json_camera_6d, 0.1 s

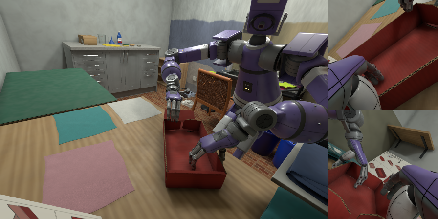R 44 43 652, -9 99 -14, 1 -14 -99, 55, tips 15 12 124, 21 82 125, 4 82 125, -12 82 121. L 147 178 524, -6 88 46, 100 4 5, 84, tips 15 3 124, 21 -97 125, 4 -96 125, -13 -97 122. Base. Camera 406, 8 -88 -46
{"right": {"position": [0.044, 0.043, 0.652], "rotation": [0.996, 0.086, -0.006, 0.006, -0.139, -0.990], "gripper": 0.055, "thumb": [0.015, 0.012, 0.124], "index": [0.021, 0.082, 0.125], "middle": [0.004, 0.082, 0.125], "ring": [-0.012, 0.082, 0.121]}, "left": {"position": [0.147, 0.178, 0.524], "rotation": [-0.022, -0.467, 0.884, 0.998, 0.042, 0.046], "gripper": 0.084, "thumb": [0.015, 0.003, 0.124], "index": [0.021, -0.097, 0.125], "middle": [0.004, -0.096, 0.125], "ring": [-0.013, -0.097, 0.122]}, "base": [0.000, 0.000, 0.000]}

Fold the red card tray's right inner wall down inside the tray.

{"right": {"position": [0.043, 0.051, 0.637], "rotation": [0.988, 0.126, -0.084, -0.065, -0.148, -0.987], "gripper": 0.054, "thumb": [0.015, 0.012, 0.124], "index": [0.021, 0.082, 0.125], "middle": [0.004, 0.082, 0.125], "ring": [-0.012, 0.082, 0.121]}, "left": {"position": [0.149, 0.184, 0.527], "rotation": [-0.021, -0.471, 0.882, 0.999, 0.020, 0.035], "gripper": 0.084, "thumb": [0.015, 0.002, 0.124], "index": [0.021, -0.098, 0.125], "middle": [0.003, -0.095, 0.126], "ring": [-0.013, -0.097, 0.122]}, "base": [0.000, 0.000, 0.000]}
